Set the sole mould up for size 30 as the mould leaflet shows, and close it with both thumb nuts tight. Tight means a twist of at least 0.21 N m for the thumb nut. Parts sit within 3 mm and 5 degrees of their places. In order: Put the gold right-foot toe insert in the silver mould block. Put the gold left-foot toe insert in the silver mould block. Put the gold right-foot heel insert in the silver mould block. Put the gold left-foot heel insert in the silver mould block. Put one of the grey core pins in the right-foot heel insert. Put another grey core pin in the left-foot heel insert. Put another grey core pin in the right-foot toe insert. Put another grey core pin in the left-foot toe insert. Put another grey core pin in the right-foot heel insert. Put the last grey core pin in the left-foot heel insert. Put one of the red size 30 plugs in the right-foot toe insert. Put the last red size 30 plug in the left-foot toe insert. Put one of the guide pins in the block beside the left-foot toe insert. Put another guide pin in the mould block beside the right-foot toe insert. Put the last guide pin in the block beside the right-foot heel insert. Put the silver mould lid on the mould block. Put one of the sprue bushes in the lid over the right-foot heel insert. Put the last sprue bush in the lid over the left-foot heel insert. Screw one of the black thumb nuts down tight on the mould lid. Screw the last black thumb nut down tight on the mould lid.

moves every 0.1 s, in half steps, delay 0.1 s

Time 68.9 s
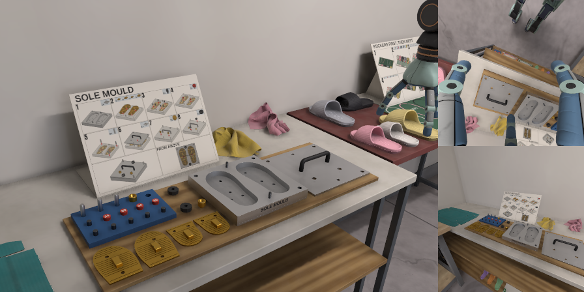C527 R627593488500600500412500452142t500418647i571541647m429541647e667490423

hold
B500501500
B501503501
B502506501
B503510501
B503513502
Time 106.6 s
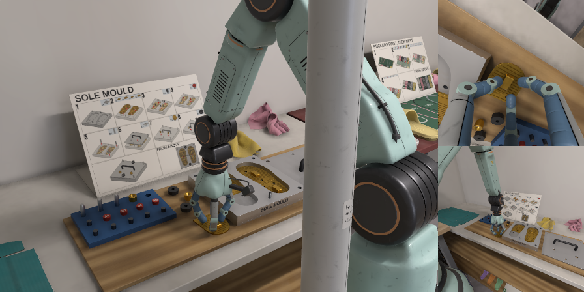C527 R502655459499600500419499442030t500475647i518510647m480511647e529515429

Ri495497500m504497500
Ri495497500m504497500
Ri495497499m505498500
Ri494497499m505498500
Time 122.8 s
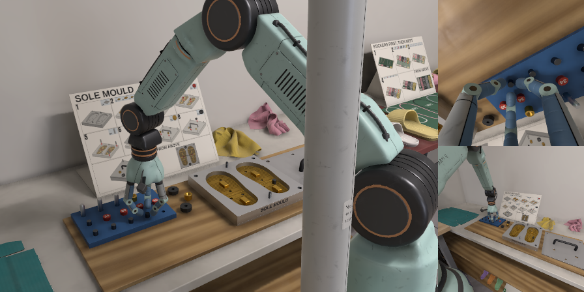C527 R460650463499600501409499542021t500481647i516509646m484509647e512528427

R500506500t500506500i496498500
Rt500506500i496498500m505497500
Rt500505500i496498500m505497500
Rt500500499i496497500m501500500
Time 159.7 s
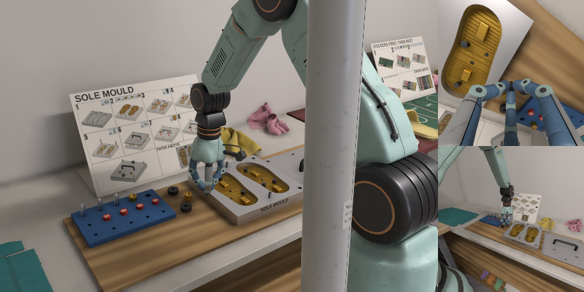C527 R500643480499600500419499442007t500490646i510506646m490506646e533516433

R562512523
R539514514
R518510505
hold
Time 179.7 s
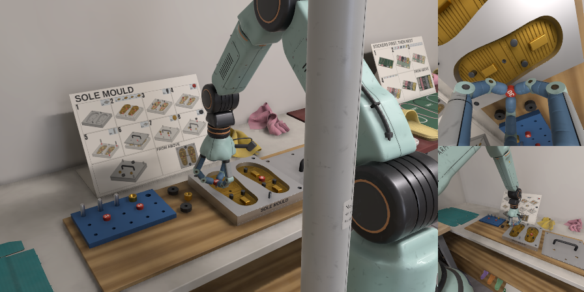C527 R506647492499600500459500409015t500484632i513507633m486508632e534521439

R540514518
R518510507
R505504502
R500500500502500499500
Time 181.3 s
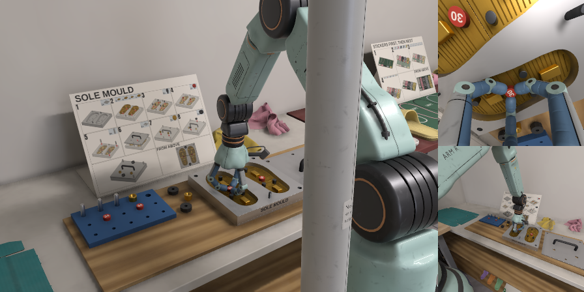C527 R514655495500600501459501409015t500484632i513507633m486508632e537525445

hold
R500500500500502500500t500501500i499499499m501499499
R500500500500504500500t500501500i499500500m501500500
R500500500500502500500t500498500i502501500m498501500
R500498500500498500500t500496500i503502500m497502500
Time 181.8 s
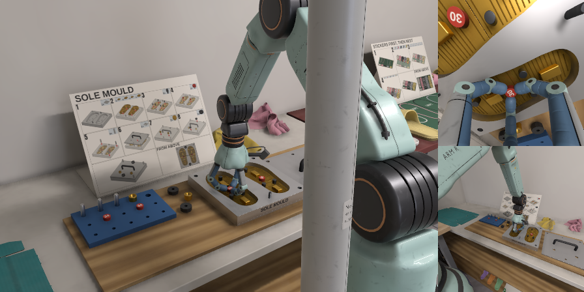C527 R514655495500600501457501410016t500484632i513507633m486508632e537525445

R500494500500496500500m497502500
R500490500i503502500
R500484500
R500474500
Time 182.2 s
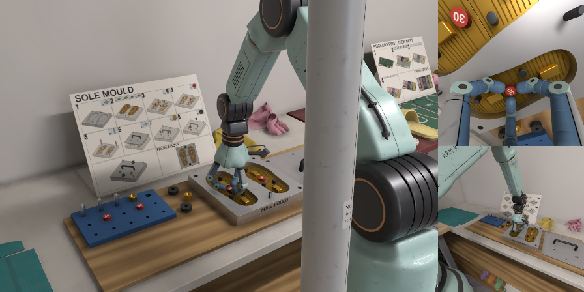C527 R514654495500600501459501409023t500480632i516509633m483510632e537525444

R500458500
R500446500
R500448500t500499500
R500456500
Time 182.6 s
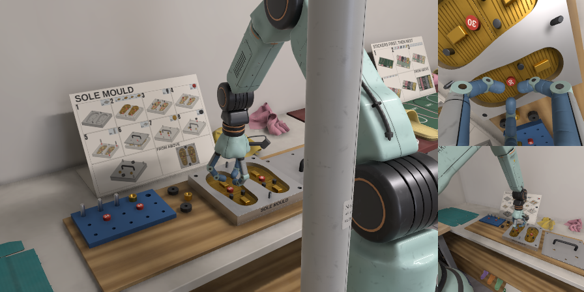C527 R514645495500600501459501409024t500480632i518510633m482510632e539520440

R500476500
R500494500
hold
hold
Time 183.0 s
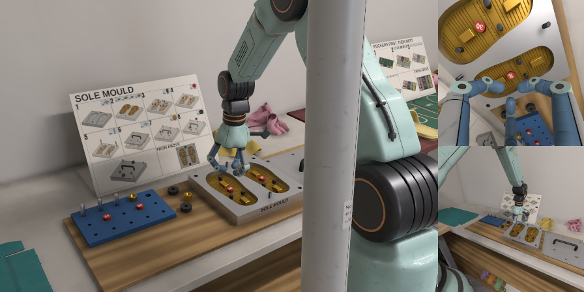C527 R514640495500600501459501409025t500479632i518510633m482510632e540517438

Rt500500501
Rt500493506i506504506m493504506
Rt500479513i523513515m477513515
Rt500454515i538522515m462522516
Rt500452509i545526507m456526508
Rt500463501i530518500m470518500
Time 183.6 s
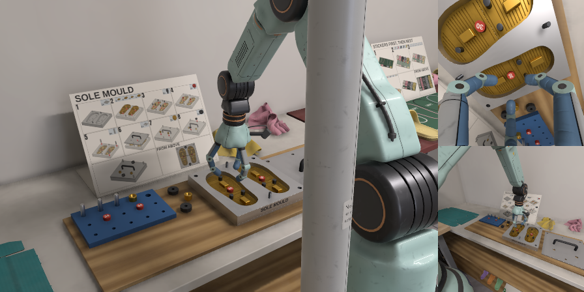C527 R514640495500600501459501409070t500457646i538522647m462521647e540517438

Rt500480497i518511497m482511497
hold
Ri504502499
hold
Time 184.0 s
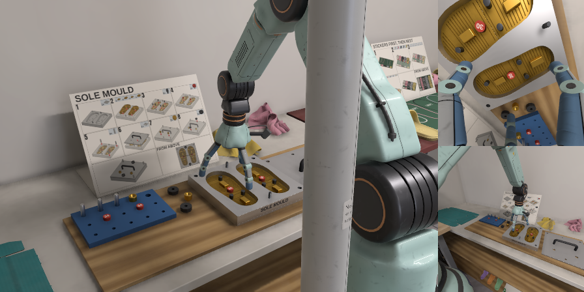C527 R514640495500600501459501409142t500419647i569540647m430540647e540517438

R497500499t500506500i495497500m505497500
R483500496t500514500i490494500m510494500
R466500493i490494500m509494500
R449500487t500509499i491495499m509495499
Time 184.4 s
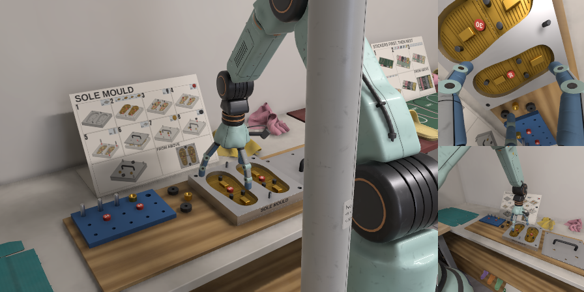C527 R512640494500600501459501409135t500425647i565538647m435538647e539517438

R436500482t500505500i491495500m509495500
R430500480t500504500i490494500m509495500
R431500482t500505500i490494500m510494500
R431500482t500506500i490494500m509495500
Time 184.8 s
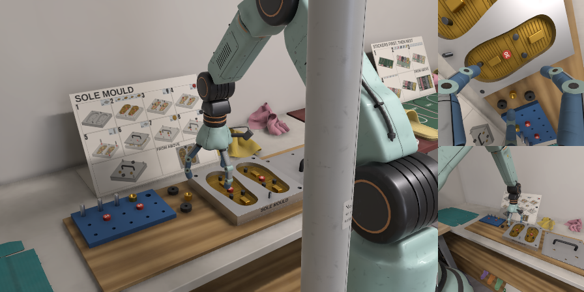C527 R499640491500600501459501409110t500435647i554531647m446531647e534519436

R429500483t500508500i490494500m509495500
R431502482t500508500i490494500m510494500
R431502482t500509500i490494500m510494500
R432500484t500508500i490494500m510494500
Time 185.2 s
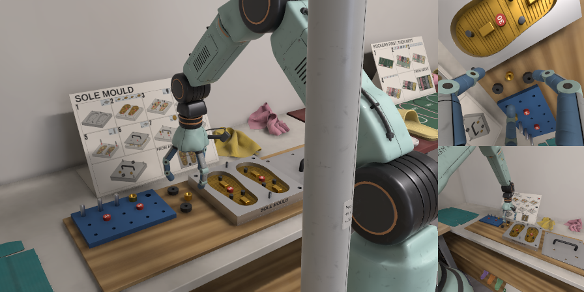C527 R484640487500600501459501409087t500444647i542524647m457525647e526522435

R431500482t500508500i489494500m511494500
R431500482t500511500i489494500m511494500
R431502482t500512500i489494500m511494500
R431500482499500503500t500512500i489494500m511493500
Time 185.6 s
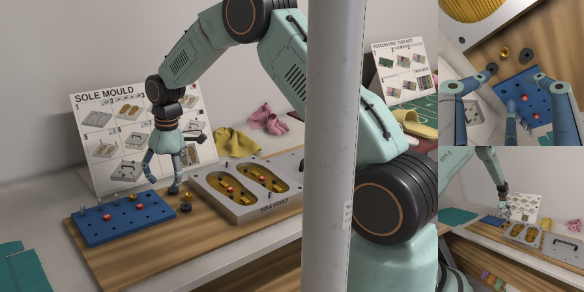C527 R469640483500600501459501409061t500454647i529517647m469518647e519526433

R429500483t500512500i490494500m511493500
R429502483t500512500i495497500m506497500
R431504482t500512500i496498500m505497500
R431506482t500507500i498499499m503499499
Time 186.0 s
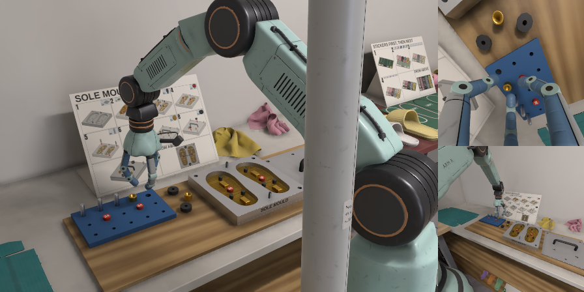C527 R454640479499600500459500409033t500470647i518511647m481511647e512532432

R436508482t500506497i489494495m511494495
R448512485t500505500i499499500m501499500
R463514490t500506498i494496497m507496497
R481510495t500510496i489494494m511493494
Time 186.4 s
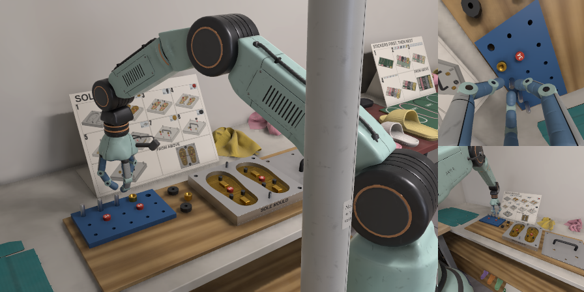C527 R441641475499600500459500409017t500479645i512507645m488507645e505540430

Rt500500501i504502501m496502501
hold
Rm491506504
R500502500
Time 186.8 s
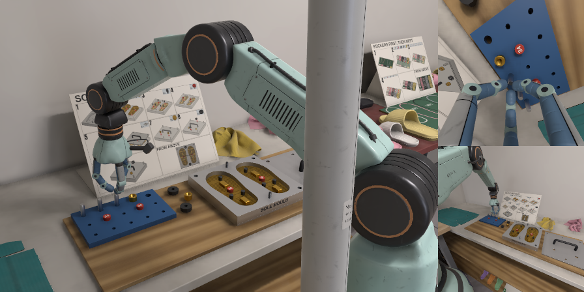C527 R438643474499600500459500409014t500483646i512507645m488507645e503543430

R500512500
R500522500
R500524500
R498520501t500505500i497498501m504498501
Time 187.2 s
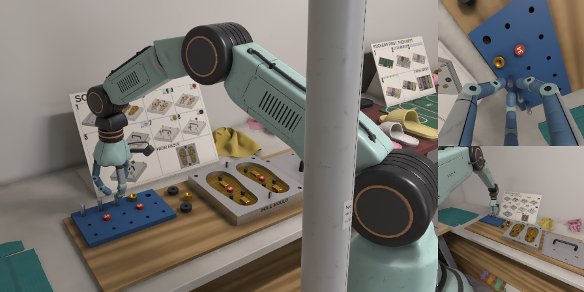C527 R438645474499600500459500409022t500481647i516509646m484509646e503544430

R500514500
Rt500505500i496498500m504497500
R500502500t500505500i495497500m505497500
Rt500505500i495497500m505497500
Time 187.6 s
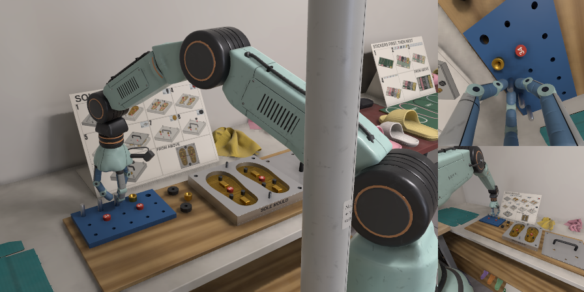C527 R438648474499600500459500409014t500486647i514508647m487508647e502545431

Rt500505500i495497500m505497500
Rt500503498i496498497m505497497
R500500500t500508495i490494493m511494493
R500496500t500512492i484491489m516491488
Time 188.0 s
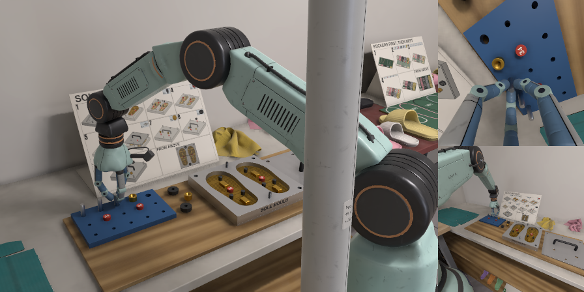C527 R438648474499600500459500409008t500489648i511506648m489506648e502545431

R500488500t500513493i483491490m517490489
R500480500i484491490
R503472501
R510464509
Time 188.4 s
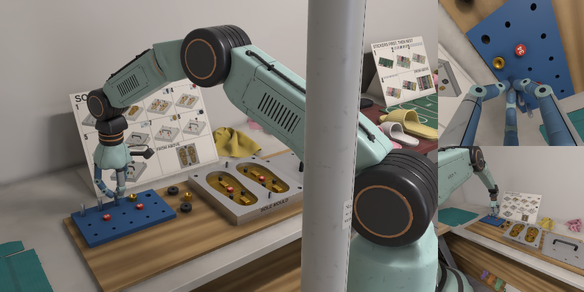C527 R438646474499600500459500409006t500490646i511506646m490506647e502544430

R522458516
R547462532
R571470548
R584480558
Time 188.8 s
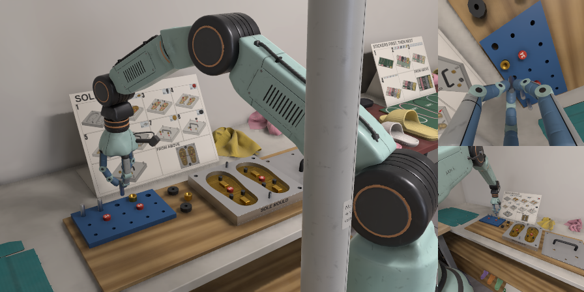C527 R443638478499600501459500409006t500490646i511506646m490506647e507538431

R584490559
R584496559
R584500558
R585500557
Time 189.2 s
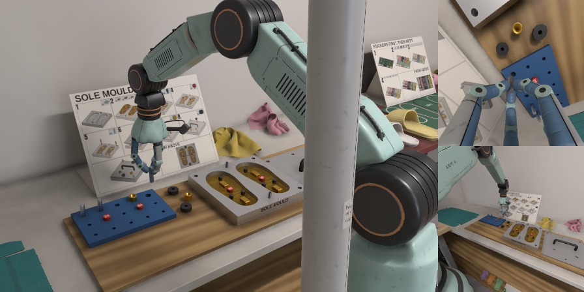C527 R462635491499600500459500409006t500490646i511506646m490506647e516532436

R584502558
R580504555
R577508552
R558512538
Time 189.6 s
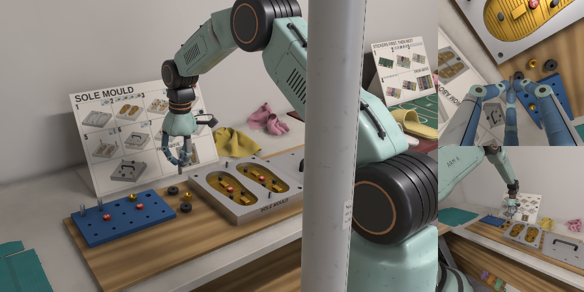C527 R480636503499600500459500409006t500490646i511506646m490506647e525531442

R534514524
R516510511
hold
hold
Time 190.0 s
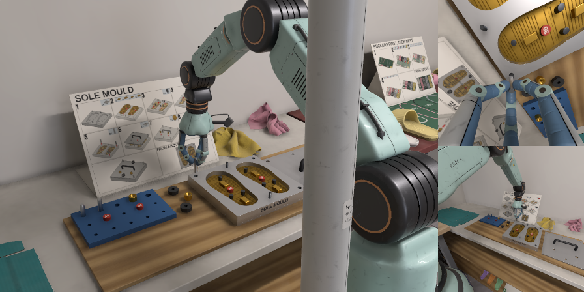C527 R488638509499600500459500409006t500490646i511506646m490506647e529532446

hold
hold
R499506498
R499514498
R499514498
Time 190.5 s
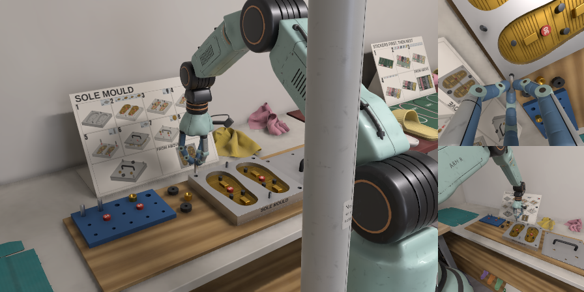C527 R488639509499600500459500409006t500490646i511506646m490506647e529532446

R500510500
R500510500
R500510500
R500512500
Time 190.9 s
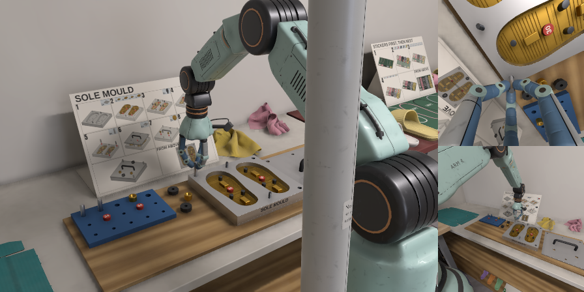C527 R488642509499600500459500409006t500490646i511506646m490506647e528534446

R500514500
R500512500
R500510500
hold
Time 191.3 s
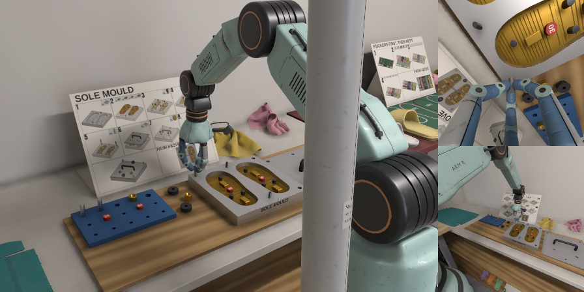C527 R488644509499600500459500409006t500490646i511506646m490506647e528535447

hold
hold
R500500500500504500500t500506497i491496495m509495495
Rt500499500i499500500m501500500
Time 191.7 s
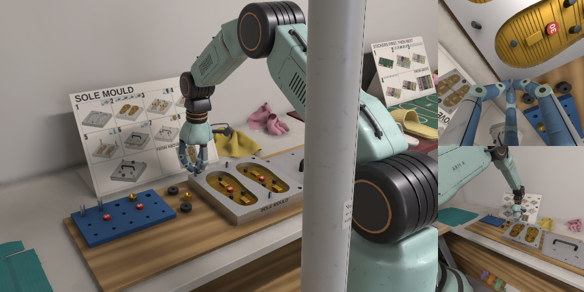C527 R488645509499600500459500409006t500490646i511506646m490506647e527535447

R500498500t500498500i502501500m498501500
R500496500500496500500t500496500i504502500m497502500
R500494500t500495499i505503499m495503499
R500492500t500495500
